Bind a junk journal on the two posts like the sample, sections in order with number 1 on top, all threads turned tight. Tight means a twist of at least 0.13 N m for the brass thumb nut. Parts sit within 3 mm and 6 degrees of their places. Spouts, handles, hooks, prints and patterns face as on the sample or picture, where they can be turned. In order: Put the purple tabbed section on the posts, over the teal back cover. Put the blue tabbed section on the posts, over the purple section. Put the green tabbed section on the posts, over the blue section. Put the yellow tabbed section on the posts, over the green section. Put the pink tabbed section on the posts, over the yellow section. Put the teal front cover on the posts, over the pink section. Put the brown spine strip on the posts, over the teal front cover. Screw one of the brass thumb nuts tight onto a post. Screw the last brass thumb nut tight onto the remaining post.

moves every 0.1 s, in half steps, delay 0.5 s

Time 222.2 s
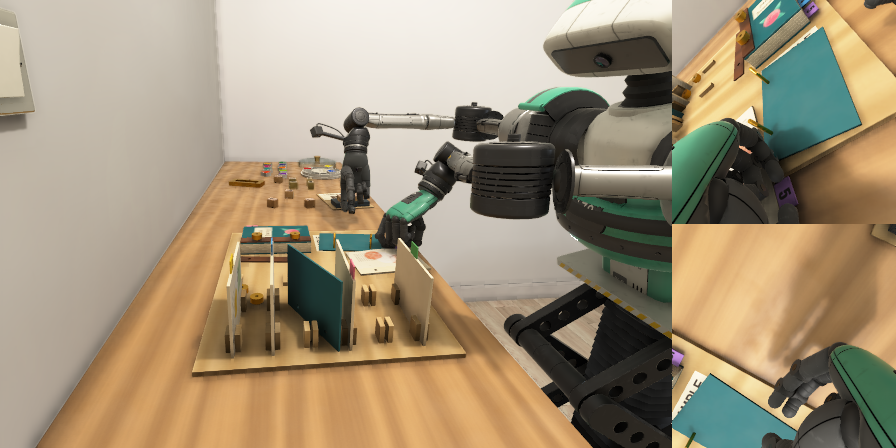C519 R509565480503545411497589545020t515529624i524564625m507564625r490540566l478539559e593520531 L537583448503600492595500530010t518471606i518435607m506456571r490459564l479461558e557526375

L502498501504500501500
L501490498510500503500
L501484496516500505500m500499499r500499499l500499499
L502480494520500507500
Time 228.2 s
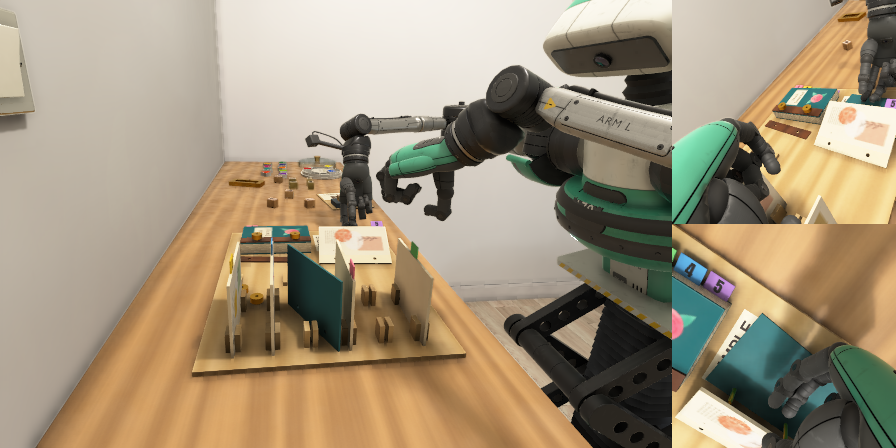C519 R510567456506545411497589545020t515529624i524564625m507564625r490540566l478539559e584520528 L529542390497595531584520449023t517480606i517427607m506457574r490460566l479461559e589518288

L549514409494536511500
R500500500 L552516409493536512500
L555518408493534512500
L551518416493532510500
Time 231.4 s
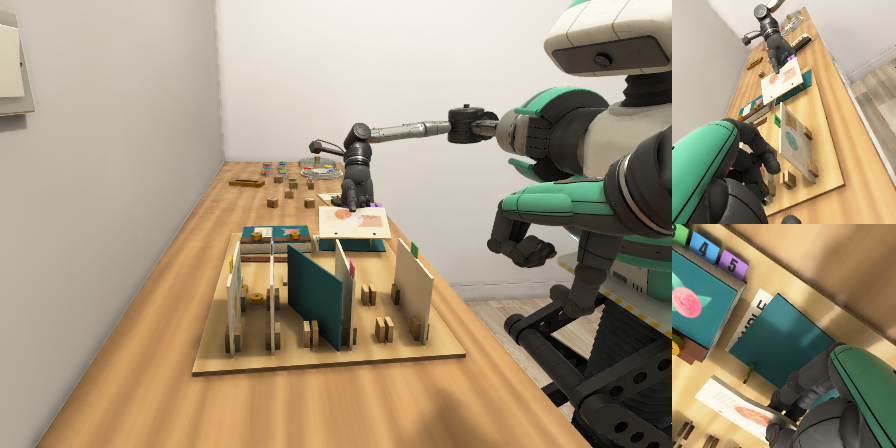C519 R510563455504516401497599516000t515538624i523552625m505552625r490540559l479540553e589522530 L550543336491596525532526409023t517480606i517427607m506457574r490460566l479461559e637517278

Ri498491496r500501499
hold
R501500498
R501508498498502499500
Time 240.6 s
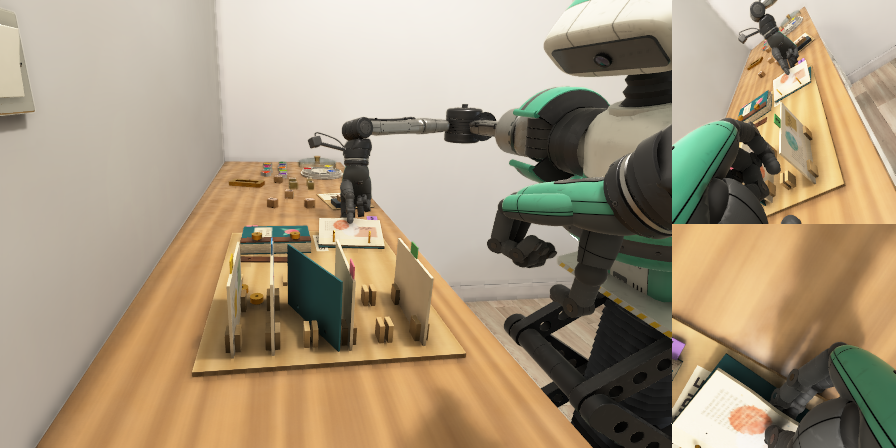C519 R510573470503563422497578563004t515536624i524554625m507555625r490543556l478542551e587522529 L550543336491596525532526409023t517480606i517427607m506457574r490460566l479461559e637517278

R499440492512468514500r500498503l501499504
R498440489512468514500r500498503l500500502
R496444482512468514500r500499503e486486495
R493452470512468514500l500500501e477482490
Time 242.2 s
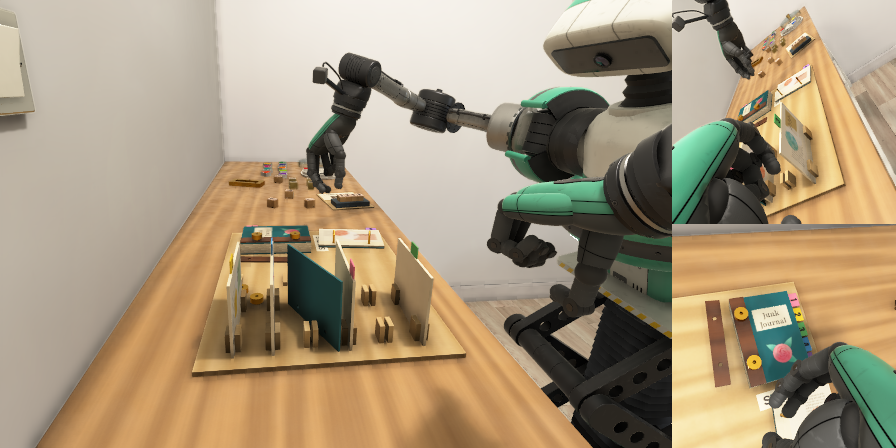C519 R499545441520590462424538552019t515530624i524564625m507564625r490540566l478539560e561513512 L550543336491596525532526409023t517480606i517427607m506457574r490460566l479461559e637517278

R466492399509472514500
R466492399509472514500
R469496401509472514500
R475502408509472514500
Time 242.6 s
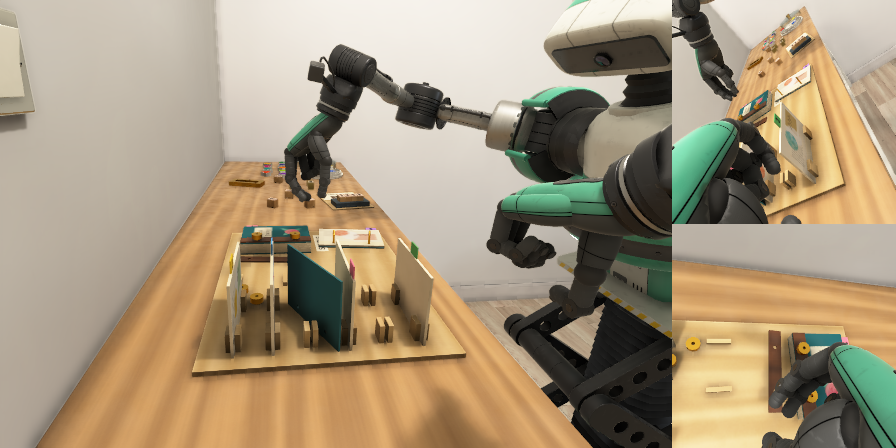C519 R490544417518595475410526535019t515530624i524564625m507564625r490540566l478539560e549509495 L550544336491596525532526409023t517480606i517427607m506457574r490460566l479461559e637517278

R485512418509472514500
R494522428511470516500e498500446
R503528437511468516500
R507528445509470514500
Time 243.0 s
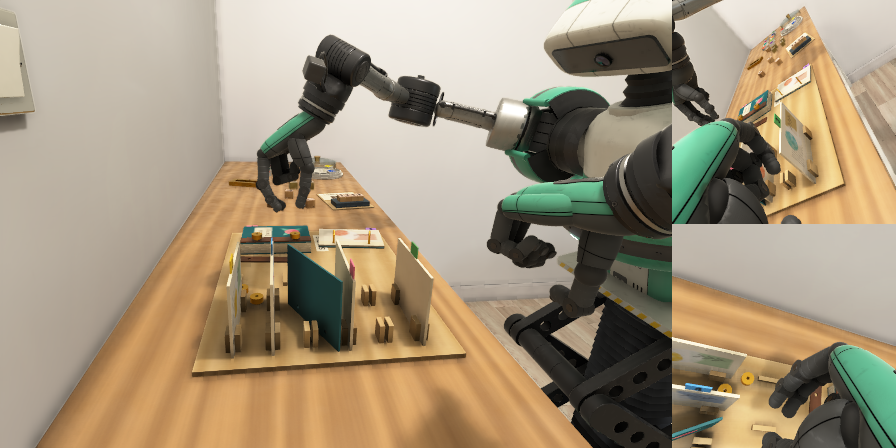C519 R483542395513598486402515516019t515530624i524564625m507564625r490540566l478539560e542506476 L550543336491596525532526409023t517480606i517427607m506457574r490460566l479461559e637517278

R507520468506482509500
R503508490
hold
hold
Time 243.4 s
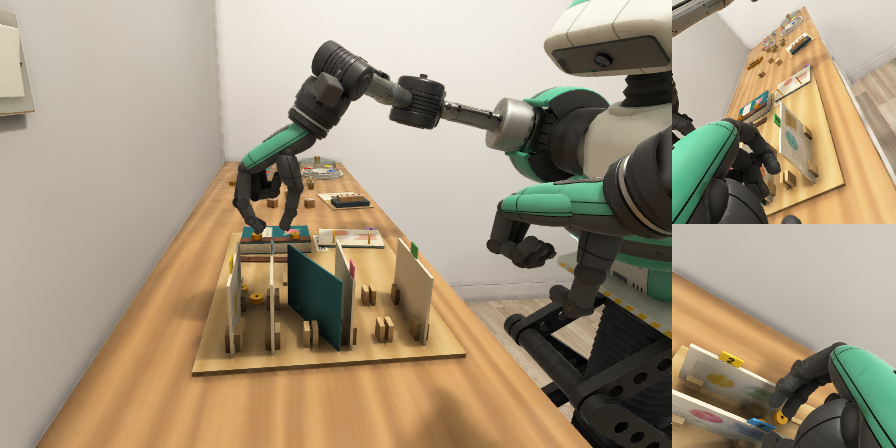C519 R480545378504600496400504495019t515530624i524564625m507564625r490540566l478539560e541506459 L550544336491596525532526409023t517480606i517427607m506457574r490460566l479461559e637517278

hold
hold
R502520501t500504500i500495500m499495500
R500538503
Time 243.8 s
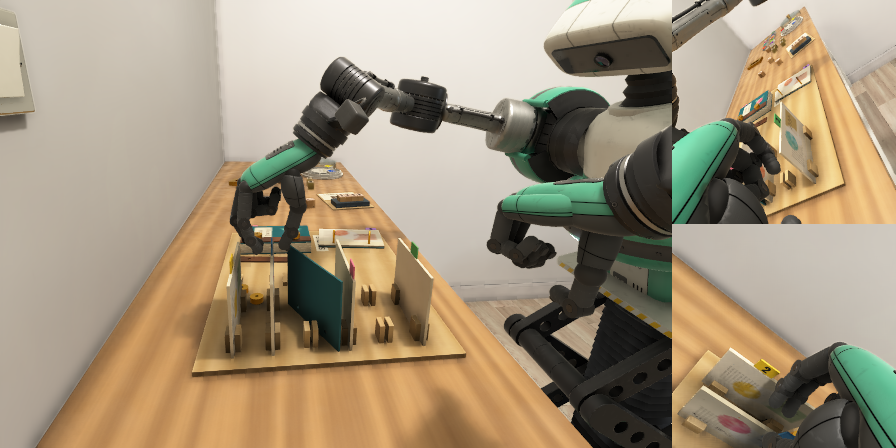C519 R481549372499600500401499484019t515530624i524564625m507564625r490540566l478539560e541508455 L550543336491596525532526409023t517480606i517427607m506457574r490460566l479461559e637517278

R499544502i500495500m500495500
R500538500t500503501i500494500m500495500
R501524498i500495500m500495500
Rt500504500i500494500m500495500
Rt500506500i500494500m500495500
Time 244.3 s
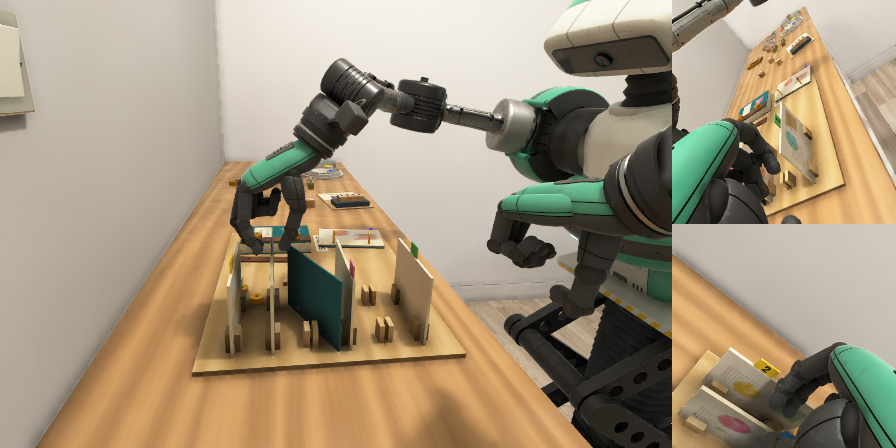C519 R481551372499600500401499484017t515531624i524563626m507563625r490540566l478539560e540509455 L550543336491596525532526409023t517480606i517427607m506457574r490460566l479461559e637517278

R502498501t500506500m500496500
Rt500504499i499497499m500498499
Rt501510496i498495497m499496497r500500498l501500498
Rt502517492i498493496m499493495r500500497
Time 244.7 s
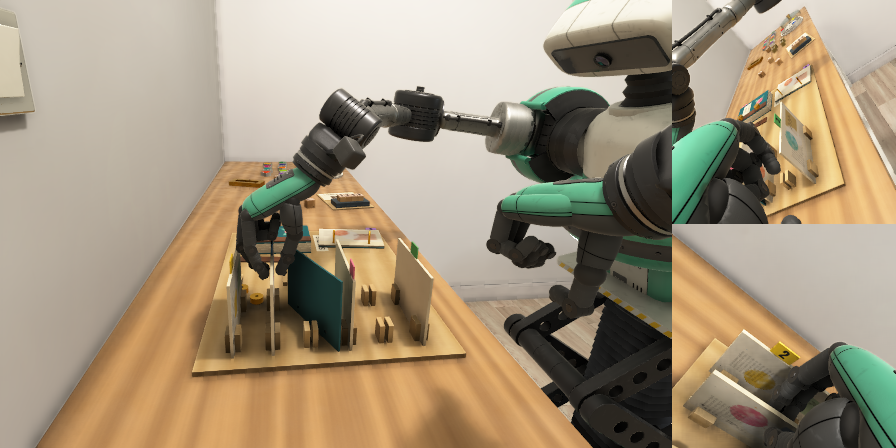C519 R481559372499600500401499484006t515535625i524556626m506556625r490540566l478539560e540513456 L550544336491596525532526409023t517480606i517427607m506457574r490460566l479461559e637517278

R499496502t502519492i499494497r500500497l501500497
R499476502i499495497r500500497
R500450500i498495497r500500497l500500497e504472498
R500430500498500499500i498495497r500500497e505466494
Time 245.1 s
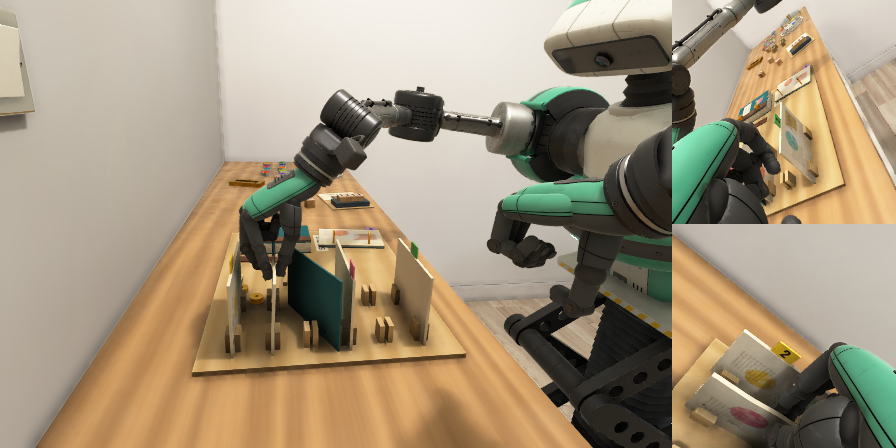C519 R481558372499600500401499484001t515537626i524552626m506553626r490540566l478539560e540512456 L550543336491596525532526409023t517480606i517427607m506457574r490460566l479461559e637517278

R496420502498502499500e508466493
R494412505496506495500i499495497m500494497r500501497l500501498e510464490
R494410511493510490500e510464487
R499416522490512487500
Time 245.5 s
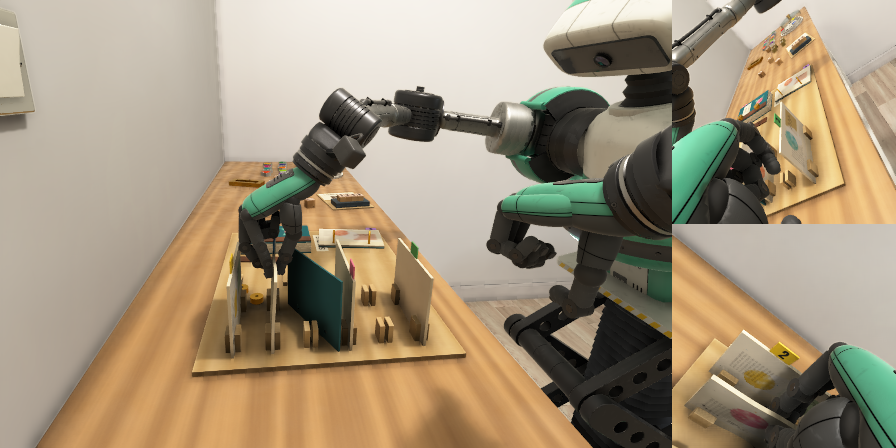C519 R481557372499600500401499484000t515537624i524550625m506551624r490540562l479539557e540512456 L550544336491596525532526409023t517480606i517427607m506457574r490460566l479461559e637517278

R505430534487516485500i499496497r499501498l500501498
R511458551485520481500
R518484569483522479500
R522506580481522478500i498493497r500502499l500501499
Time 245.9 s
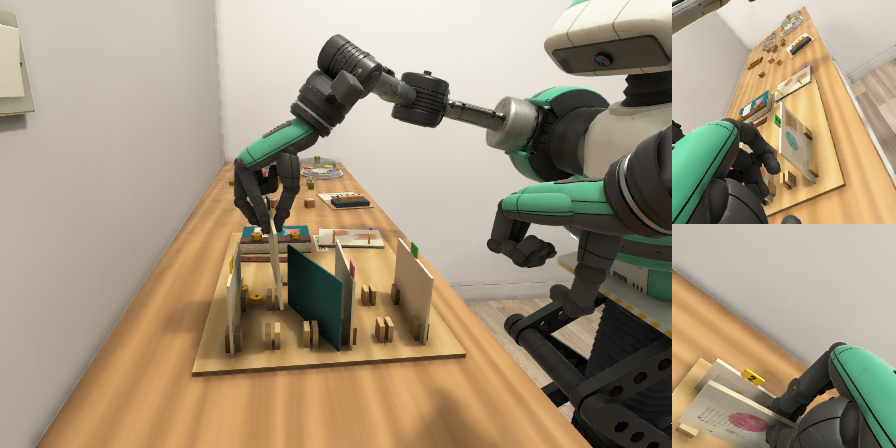C519 R480543373500600499401500485000t514537624i523550625m506552624r490540559l479539554e541504454 L550543336491596525532526409023t517480606i517427607m506457574r490460566l479461559e637517278

R526516585483522477500e506522595
R528522589483522477500e512524597
R529524590483522477500e515530592
R531526589481522475500e522532590
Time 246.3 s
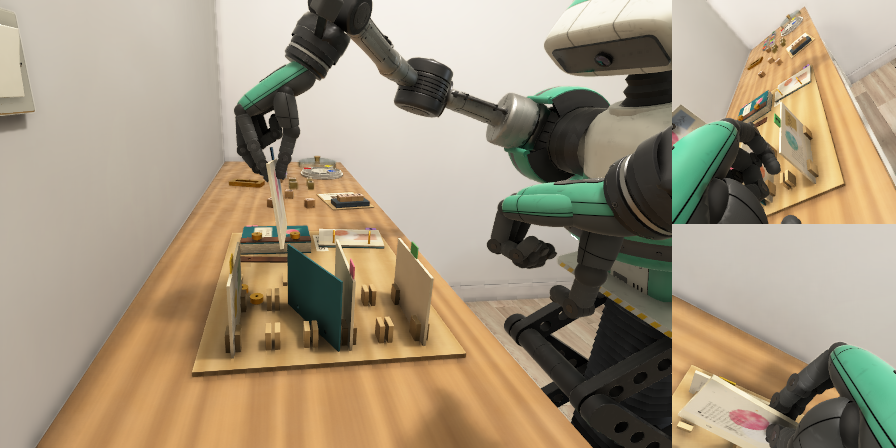C519 R481526378510599490401510495000t515538624i524551626m507552625r490541557l478541552e542499458 L550544336491596525532526409023t517480606i517427607m506457574r490460566l479461559e637517278

R531526589481522475500
R531526591483522477500
R531526591483522477500
R531526589481522475500
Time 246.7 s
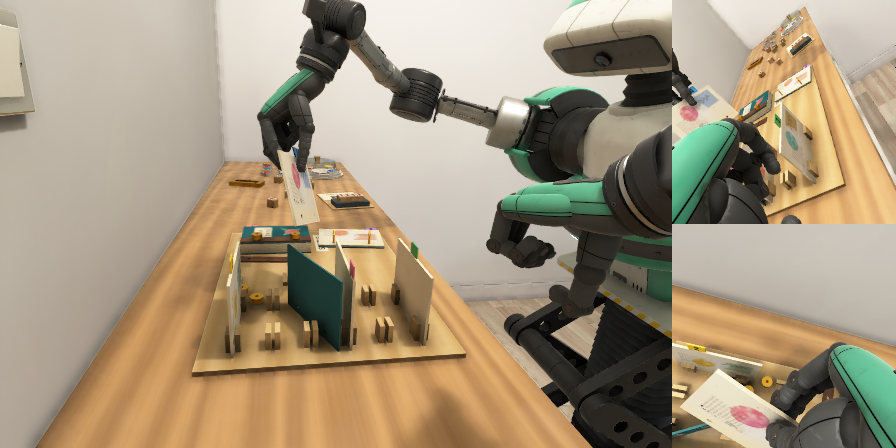C519 R487528397524593471405528511000t515538624i524552625m507552625r490543555l478542551e543504477 L550544336491596525532527409023t517480606i517427607m506457574r490460566l479461559e637517278

R531526589481522475500
R531526589483522477500
R531526589483522477500
R531526589483522477500e572510560
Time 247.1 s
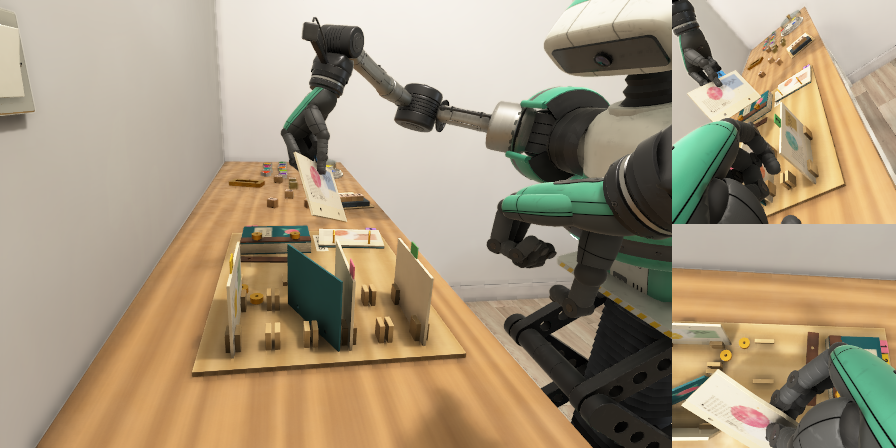C519 R494533415532583454414546521000t515538624i524552625m507552625r490543555l478542551e550511497 L550543336491596525532527409023t517480606i517427607m506457574r490460566l479461559e637517278

R532524587483522477500i498491497
R531524584483522477500
R528528579483522477500t502516494
R522530567481522478500
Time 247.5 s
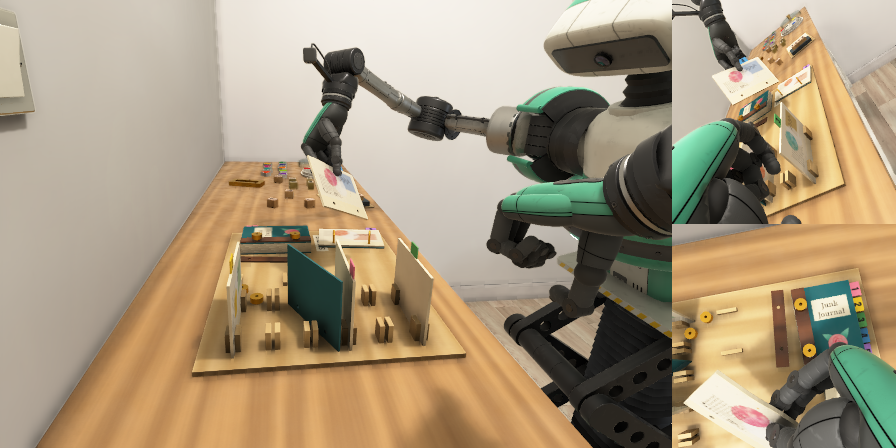C519 R500538434536569437427563527000t515538624i524552625m507552625r490543555l478542551e561518513 L550543336491596525532527409023t517480606i517427607m506457574r490460566l479461559e637517278

R516532552481522478500
R511536536483522477500
R505538524483522477500
R501540518481522478500
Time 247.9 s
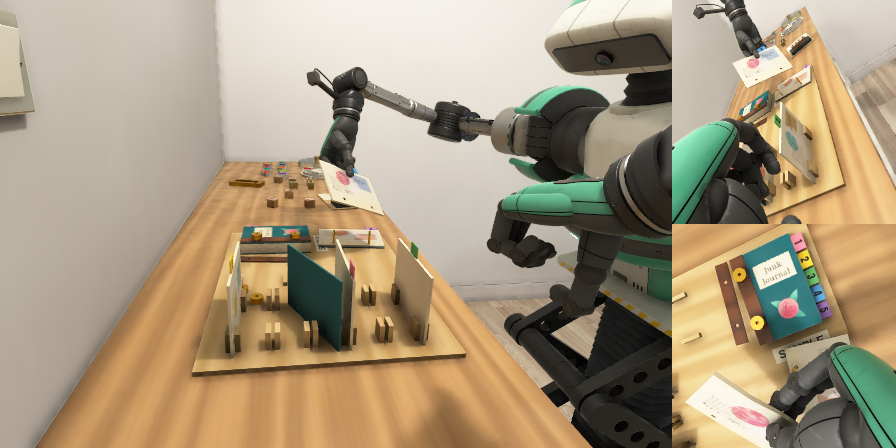C519 R507543452534553422444578528000t515538624i524552626m507552625r490543555l478542551e577520524 L550543336491596525532526409023t517480606i517427607m506457574r490460566l479461559e637517278

R501540516481522478500
R501540516483522477500
R500540513483522477500
R502540511481524478500
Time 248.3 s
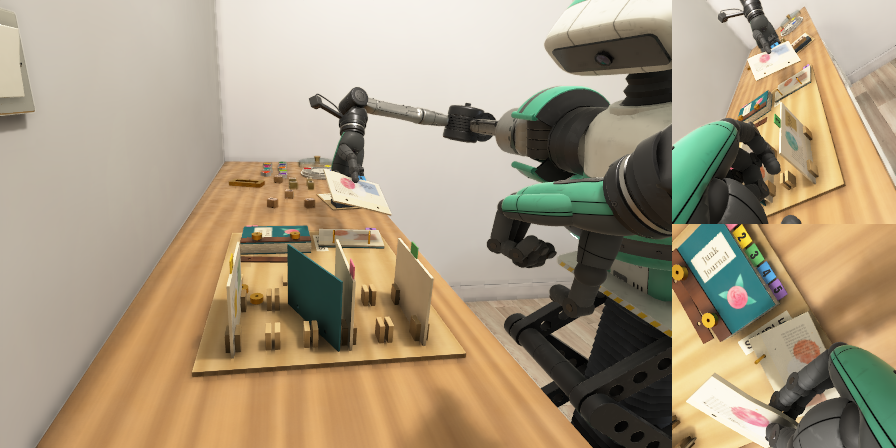C519 R510550464528536411463590524000t515538624i524552626m507552625r490543555l478542551e587521529 L550543336491596525532526409023t517480606i517427607m506457574r490460566l479461559e637517278

R502536511483522479500
R501522508490514487500
R500508503
hold
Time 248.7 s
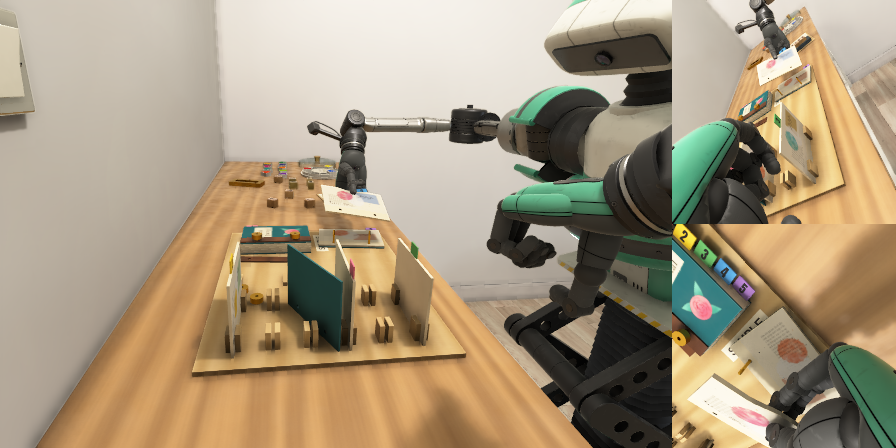C519 R510558467517518403483597515000t515538624i524552626m507552625r490543555l478542551e591522530 L550543336491596525532526409023t517480606i517427607m506457574r490460566l479461559e637517278

hold
hold
hold
hold
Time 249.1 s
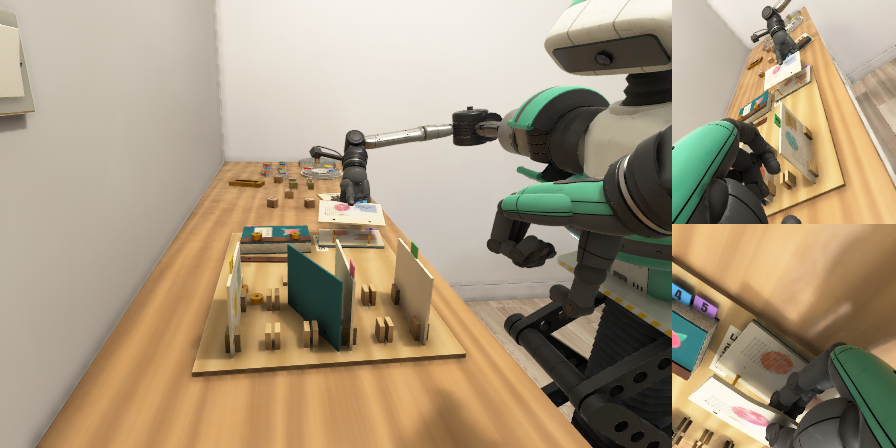C519 R510564469505506400498600506000t515538624i524552626m507552625r490543555l478542551e593523531 L550543336491596525532526409023t517480606i517427607m506457574r490460566l479461559e637517278

R501498498
hold
R500498500
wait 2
R500506500510498497500
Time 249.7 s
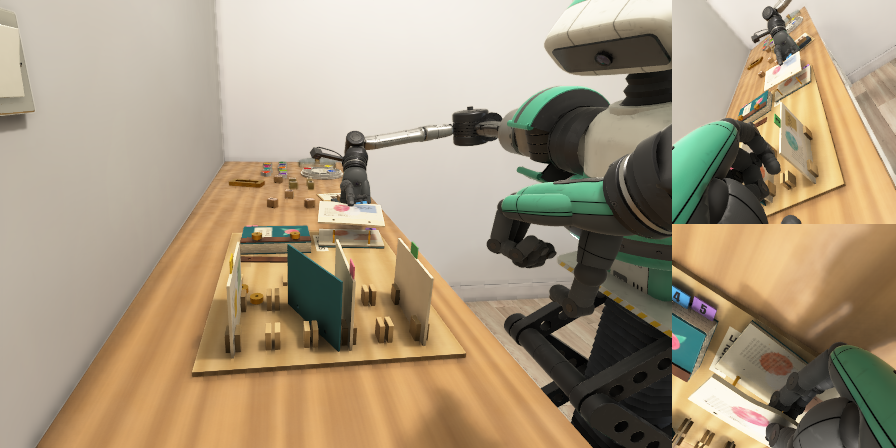C519 R510565469504505400498600505000t515538624i524552626m507552625r490543555l478542551e593523531 L550543336491596525532526409023t517480606i517427607m506457574r490460566l479461559e637517278

R500512500519496495500
R498512499516496495500t503516494
R501510498511498498500
R500510500513500500500
R502508501516500499500
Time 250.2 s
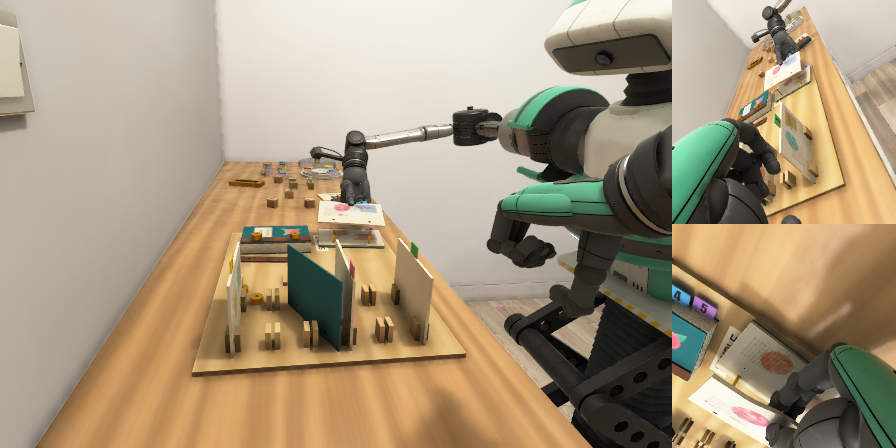C519 R510565469504506400498600506000t515538624i524552626m507552625r490543555l478542551e593523531 L550543336491596525532526409023t517480606i517427607m506457574r490460566l479461559e637517278

R500506500519500502500
R500504500522500501500
R500504500524500501500
R501504498524500501500
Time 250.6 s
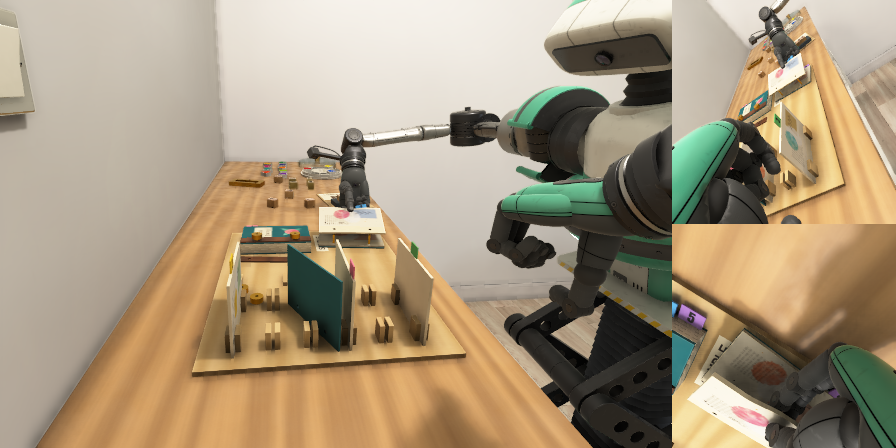C519 R510568469506518402501598518000t516538624i524552626m507552625r490543555l478542551e591523530 L550544336491596525532526409023t517480606i517427607m506457574r490460566l479461559e637517278

R501506496524500501500
R501506496523500503500
R500504497514500501500
R501502498504500501500
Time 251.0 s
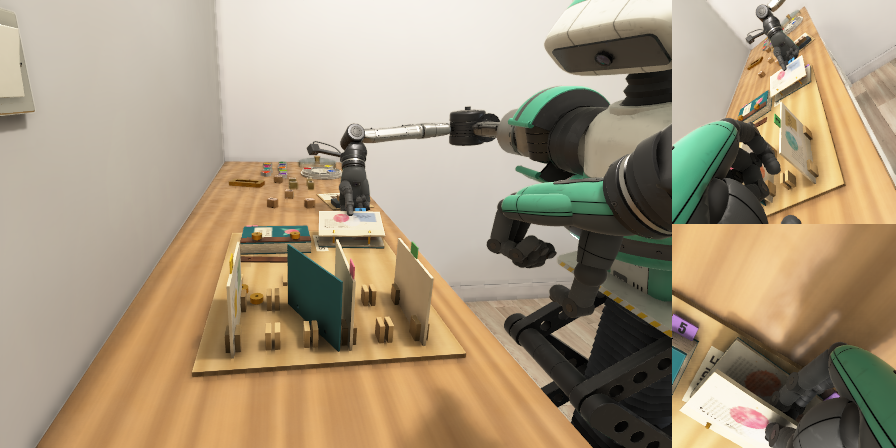C519 R510570469506530405500595530000t516538624i524552626m507552625r490543555l478542551e590523530 L550543336491596525532526409023t517480606i517427607m506457574r490460566l479461559e637517278

hold
R500500500
Rt502512496i498493497m499495498
R500498500504500501500t501504499i499498499m500498499
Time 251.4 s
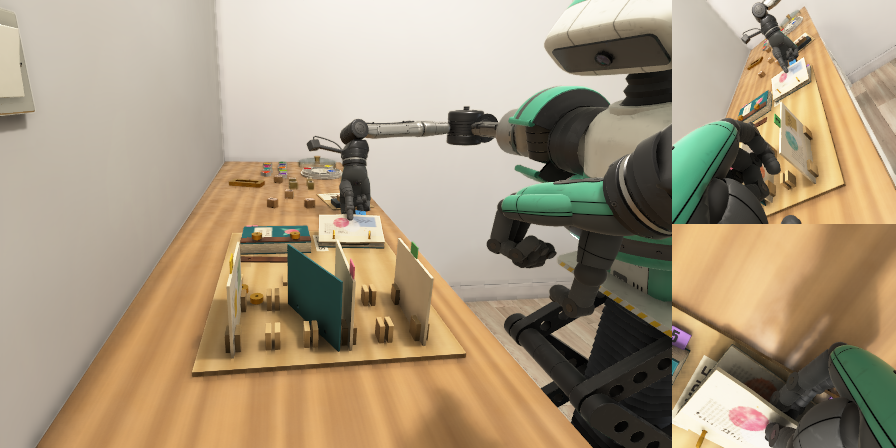C519 R510572469505548412499588548000t516538624i524552626m507552625r490543555l478542551e588523530 L550543336491596525532526409023t517480606i517427607m506457574r490460566l479461559e637517278

R500498500507500500500t500499500i500501500m500501500
R501498498510500500500t500499500i500501500
R501498498510500500500t500499500i500502500m500502500
R502498501509500502500t500498500i500502500m500503500
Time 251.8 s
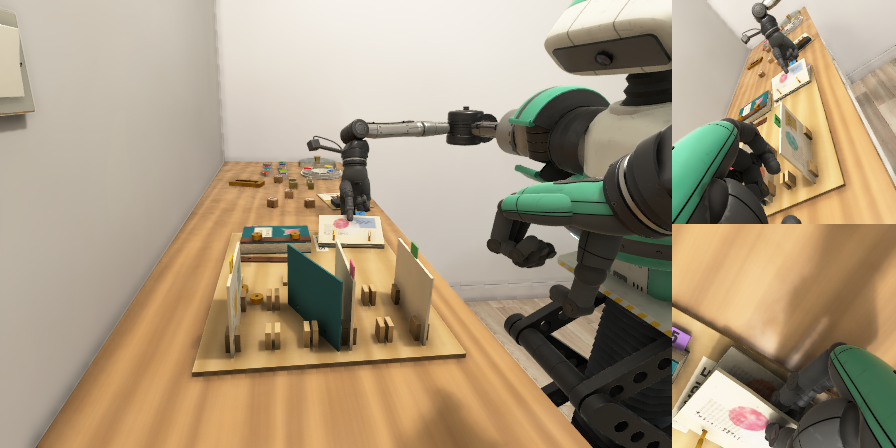C519 R510572469505549413499587549000t516538624i524552626m507552625r490543555l478542551e588523529 L550543336491596525532526409023t517480606i517427607m506457574r490460566l479461559e637517278

R501498506509500502500t500494500i500507500m500507500r500499501l500499501
R502496511512500501500t500492500i500510500m500509500r500499502l501497503
R501496516512500501500t500495500r500499505l501498505
R499494522512500501500t500499500r500499504l500499503
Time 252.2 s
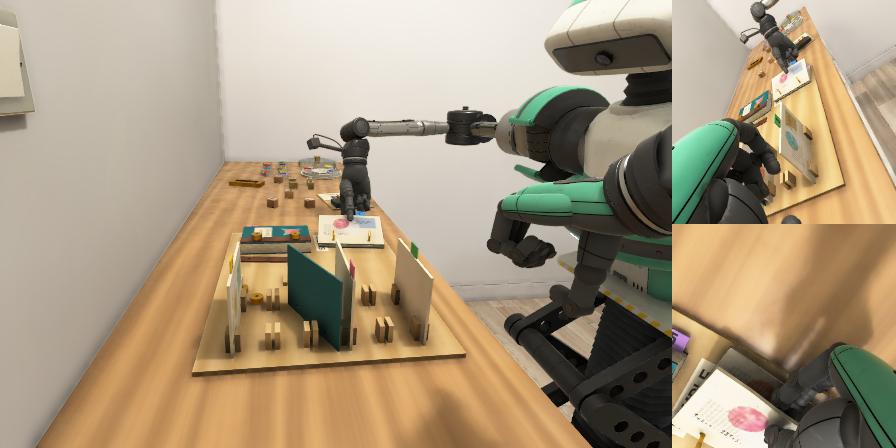C519 R510572469505554416499584554002t515536624i524553626m507554625r490543555l478542551e587523529 L550543336491596525532526409023t517480606i517427607m506457574r490460566l479461559e637517278

R499492527513498502500r500498506l500501504
R498482529514494505500r500499505l500500503
R498472526514488508500r500499504
R499458514514482511500r500500502l500500501
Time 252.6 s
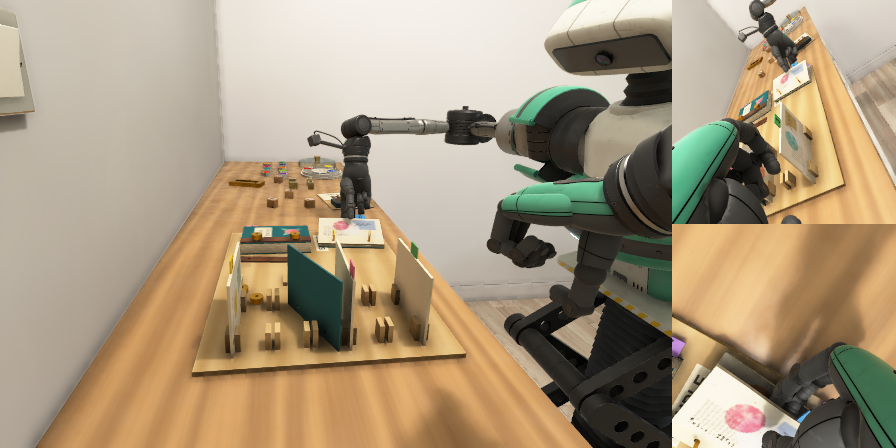C519 R510572471504560420498580560017t515530624i524562626m507562625r490542557l478540553e587523529 L550543336491596525532526409023t517480606i517427607m506457574r490460566l479461559e637517278

R500450503513474512500l501500501
R501442496512470514500r500500501
R500440493512468514500
R500440490512468514500l500499501
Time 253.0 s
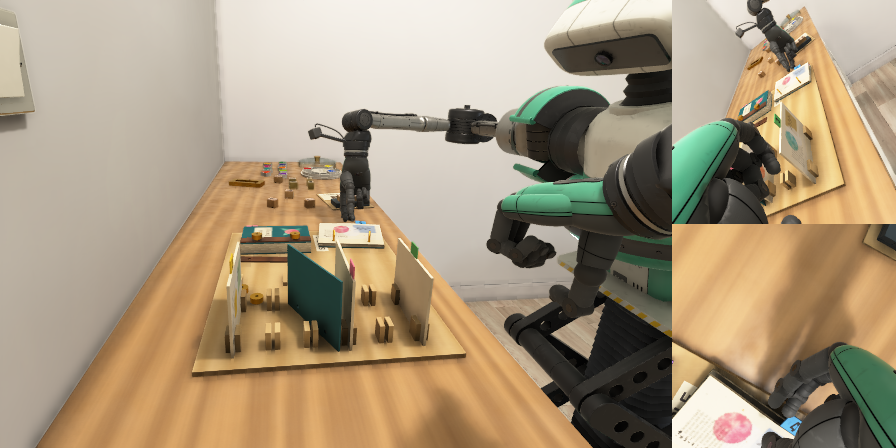C519 R509569477505567426493574567019t515530624i524564626m507564625r490540564l478540558e588522529 L550543336491596525532526409023t517480606i517427607m506457574r490460566l479461559e637517278

R501444486512468514500
R505452471512468514500e484488495
R509462452510468513500e479488491
R513474430510470513500
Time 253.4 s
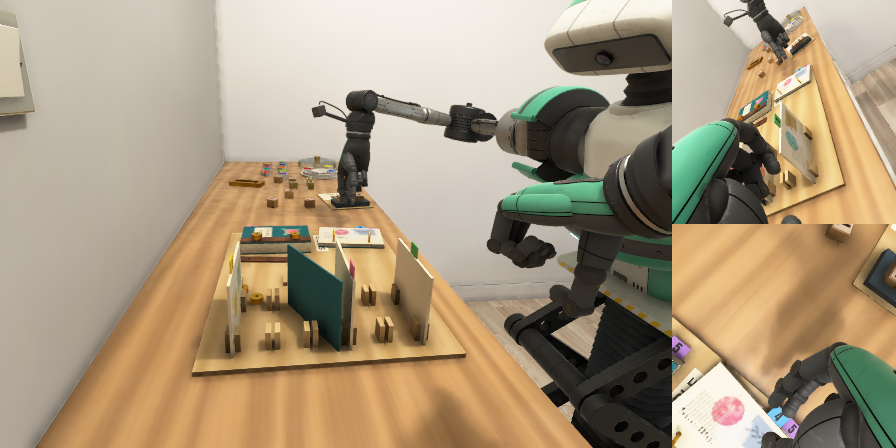C519 R510558478511575435473565571019t515530624i524564626m507564625r490540566l479540559e588521529 L550543336491596525532526409023t517480606i517427607m506457574r490460566l479461559e637517278

R518486411510470513500
R521492400512470514500
R523494397511468516500
R523494394509468514500
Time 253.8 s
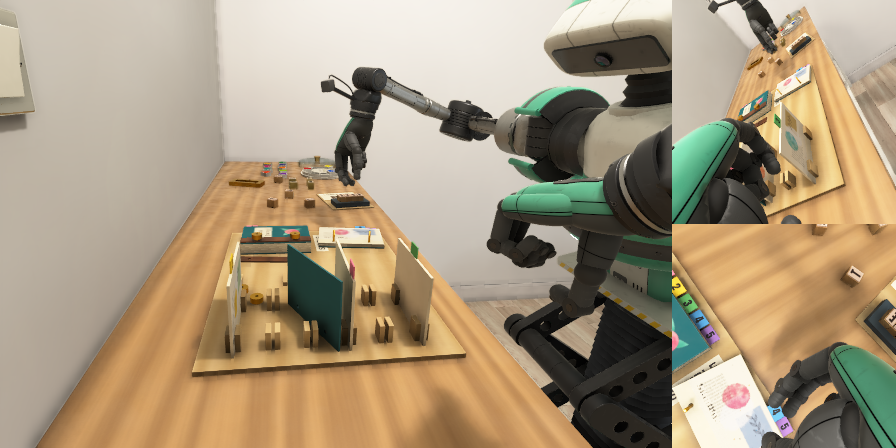C519 R510547473517582446450554567019t515530624i524564626m507564625r490540566l478539559e585519528 L550544336491596525532526409023t517480606i517427607m506457574r490460566l479461559e637517278

R523496394510470513500
R523496394510470513500e437486447
R524494395510470513500
R523492397510470513500
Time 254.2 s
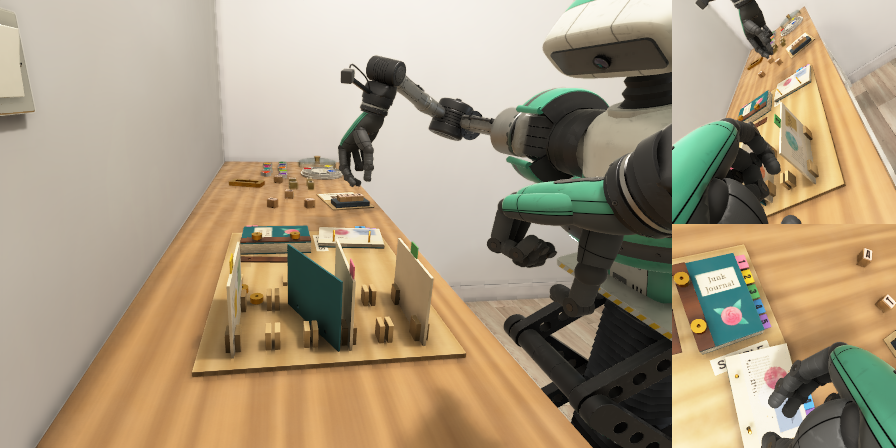C519 R515544454519589458430542557019t515530624i524564626m507564625r490540566l478539559e576518524 L550543336491596525532526409023t517480606i517427607m506457574r490460566l479461559e637518278

R524496395510470513500
R523494394509468514500
R522494396509468514500e454478415
R523498400509470514500e463476414
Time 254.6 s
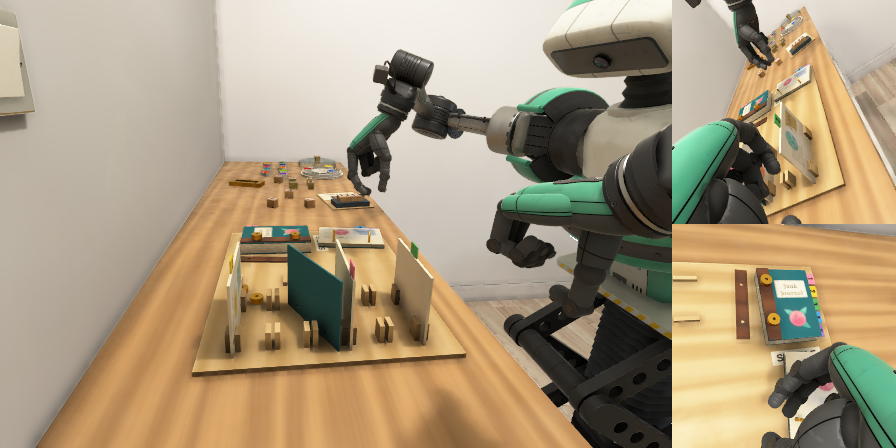C519 R520544431518594470414530542019t515530624i524564626m507564625r490540566l478539559e563516514 L550543336491596525532526409023t517480606i517427607m506457574r490460566l479461559e637518278

R523502404511470516500e469480416
R519512416512468514500e477486425
R516522427510468513500
R512528434509468514500
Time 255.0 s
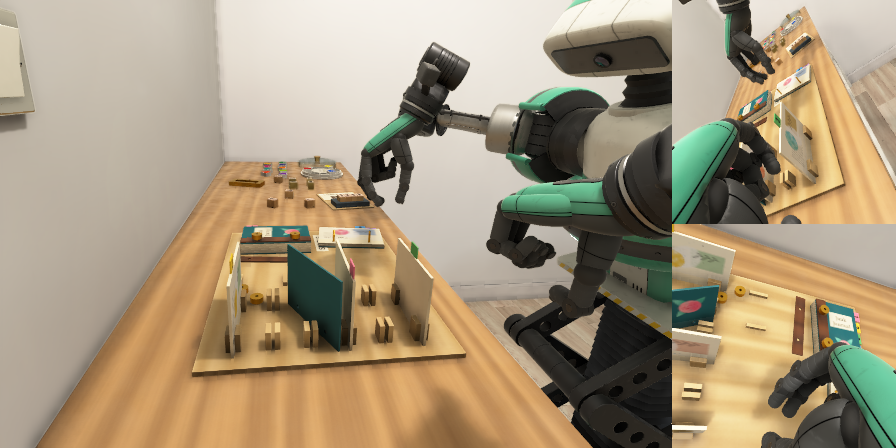C519 R525543409514597482404518522019t515530624i524564626m507564625r490540566l478539559e550513498 L550544336491596525532526409023t517480606i517427607m506457574r490460566l479461559e637517278

R512530444509472514500
R507520468506482509500
hold
R500500500
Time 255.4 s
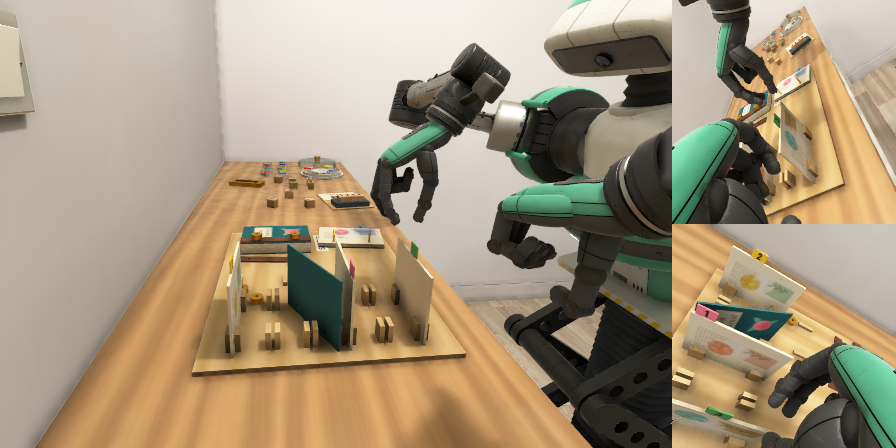C519 R529544389506600494400506500019t515530624i524564626m507564625r490540566l478539559e543509479 L550544336491596525532526409023t517480606i517427607m506457574r490460566l479461559e637517278

hold
R500502500t500502500i500496499m499498500
R500518500t500505500i500493499m499496500
R502534501i500494500m500496500
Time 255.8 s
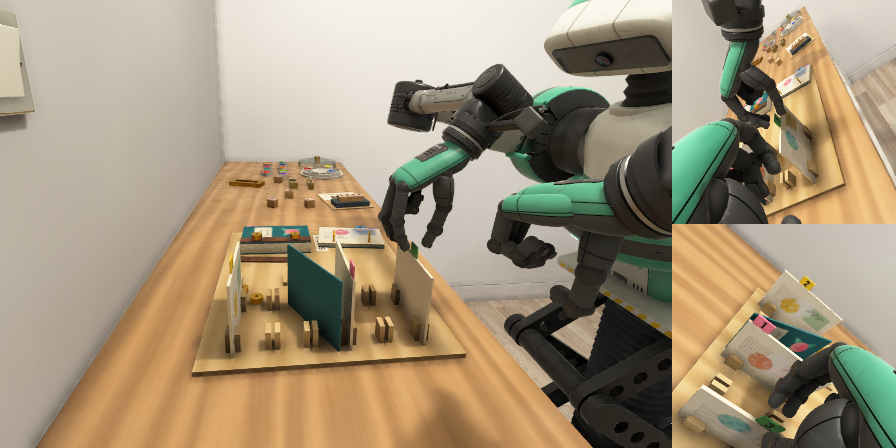C519 R530550380499600500401499484019t515530624i524564626m507564625r490540566l478539559e541509469 L550544336491596525532526409023t517480606i517427607m506457574r490460566l479461559e637517278

R502540501t500504500i500496500m500496500
R499536502t499504500i500495500m500496500
R500520500t499504500i500495500m500496500
Rt500504500i500495500m500496500
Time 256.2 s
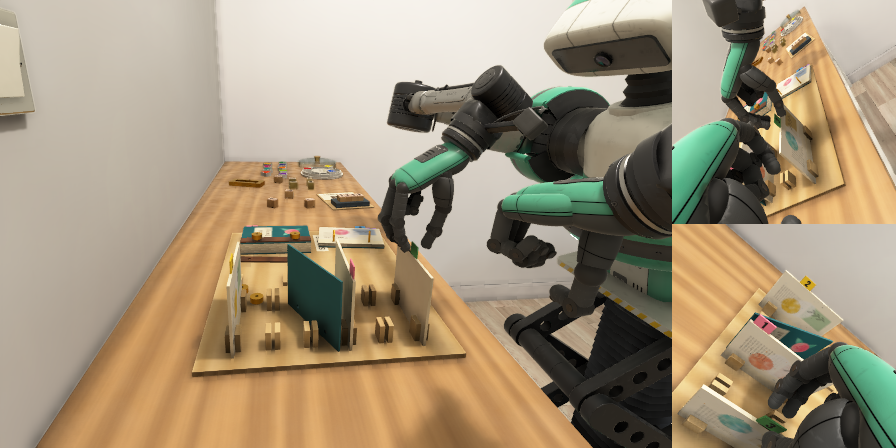C519 R530550380499600500401499484017t515531624i524562625m506563625r490540566l478539559e541509469 L550543336491596525532526409023t517480606i517427607m506457574r490460566l479461559e637517278

Rt500505500i499496500m500496500
R502500501t500499500i499500500m500495500
Rt501504499i499497499m500499500
Rt501511496i499494498m500498498r500500498l500501499
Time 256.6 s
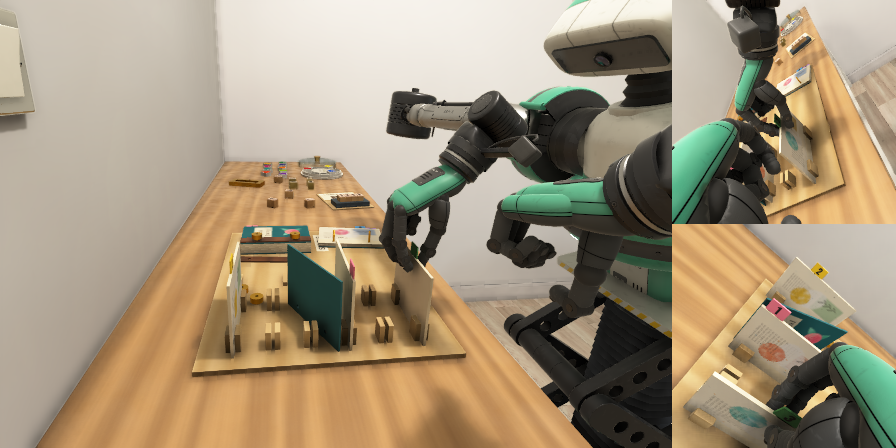C519 R530558380499600500401499484005t515536624i524555625m506558625r490540566l478539559e540513469 L550543336491596525532526409023t517480606i517427607m506457574r490460566l479461559e637517278

R500496500t502518494i498491497m499496497r500500497l501500497
R499476502498500499500t502518493i498490496m499493496r500500497l501501497e503484500
R499452502497502498500i497490496r500500497e504474505
R498436509495506494500r500500497l501500498
